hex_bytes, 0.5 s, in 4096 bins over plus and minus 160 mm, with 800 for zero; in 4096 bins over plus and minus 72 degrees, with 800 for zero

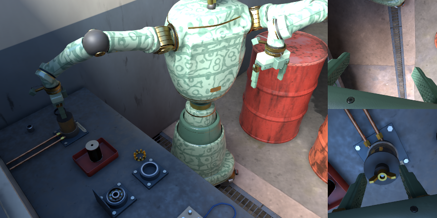R -507 813 941, 0 100 -1, -46 0 89, 58. L 363 629 864, 0 100 0, 93 0 37, 110. Base. Camera 958, -3 66 75, 100 5 0

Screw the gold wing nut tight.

7FF7FC8028017F7826B1B800800800800800800000800800800
